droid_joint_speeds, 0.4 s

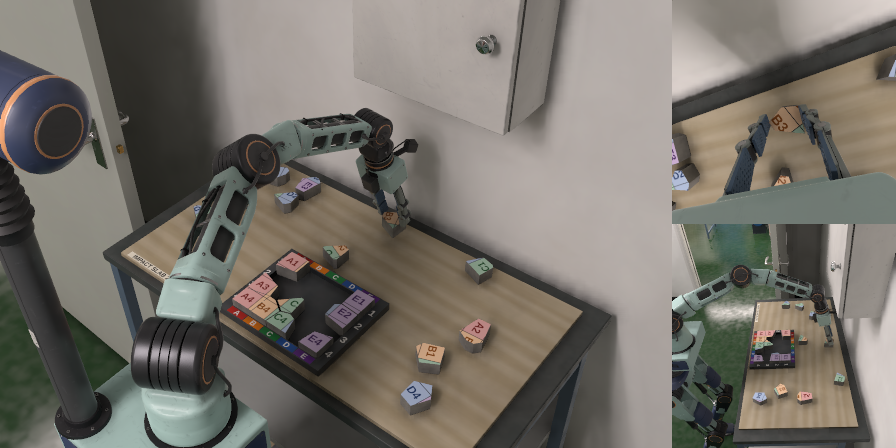R joints -29 70 -43 53 44 54 -2, 757 131 915, 27 -2 -96, -8 -100 -1, 53. Torso joints 407. Base. Camera -397 -698 2094, 57 50 -65, 64 -77 -3

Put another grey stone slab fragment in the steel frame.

[-0.24, -0.61, 0.25, 1.12, 0.04, -0.49, -1.11, 0.66, 0.002, 0.000, 0.000, 0.000]
